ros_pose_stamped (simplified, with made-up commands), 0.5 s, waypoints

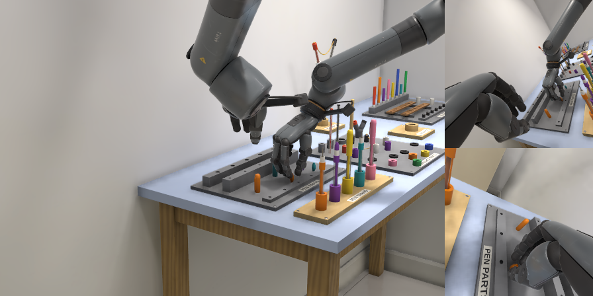R 541 -221 31, 0 0 -100, 59 81 0, 11, tips 17 33 124, 25 60 125, 6 61 124, -13 40 67. L 487 87 207, 17 -48 -86, -50 71 -50, 14, tips 17 -32 124, 25 -62 124, 6 -62 125, -14 -63 121. Camera -12 1062 491, 48 -83 -28, -87 -50 -1
right_pose: {position: {x: 0.5411, y: -0.2211, z: 0.0309}, orientation: {x: 0.311, y: 0.950, z: 0.002, w: 0.001}}
right_gripper: {position: 0.0108}
right_thumb: {thumb_x: 0.0166, thumb_y: 0.0333, thumb_z: 0.1238}
right_index: {index_x: 0.0247, index_y: 0.0600, index_z: 0.1251}
right_middle: {middle_x: 0.0056, middle_y: 0.0611, middle_z: 0.1243}
right_ring: {ring_x: -0.0131, ring_y: 0.0400, ring_z: 0.0667}
left_pose: {position: {x: 0.4870, y: 0.0870, z: 0.2067}, orientation: {x: -0.275, y: 0.924, z: -0.265, w: 0.012}}
left_gripper: {position: 0.0140}
left_thumb: {thumb_x: 0.0166, thumb_y: -0.0317, thumb_z: 0.1241}
left_index: {index_x: 0.0249, index_y: -0.0621, index_z: 0.1244}
left_middle: {middle_x: 0.0056, middle_y: -0.0624, middle_z: 0.1249}
left_ring: {ring_x: -0.0140, ring_y: -0.0626, ring_z: 0.1212}

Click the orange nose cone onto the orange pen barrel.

right_pose: {position: {x: 0.5412, y: -0.2214, z: 0.0249}, orientation: {x: 0.312, y: 0.950, z: 0.002, w: 0.001}}
right_gripper: {position: 0.0000}
right_thumb: {thumb_x: 0.0167, thumb_y: 0.0410, thumb_z: 0.1233}
right_index: {index_x: 0.0235, index_y: 0.0524, index_z: 0.1251}
right_middle: {middle_x: 0.0056, middle_y: 0.0536, middle_z: 0.1244}
right_ring: {ring_x: -0.0131, ring_y: 0.0399, ring_z: 0.0671}
left_pose: {position: {x: 0.4867, y: 0.0870, z: 0.2068}, orientation: {x: -0.275, y: 0.924, z: -0.265, w: 0.012}}
left_gripper: {position: 0.0138}
left_thumb: {thumb_x: 0.0169, thumb_y: -0.0312, thumb_z: 0.1235}
left_index: {index_x: 0.0245, index_y: -0.0618, index_z: 0.1253}
left_middle: {middle_x: 0.0056, middle_y: -0.0628, middle_z: 0.1245}
left_ring: {ring_x: -0.0144, ring_y: -0.0625, ring_z: 0.1212}
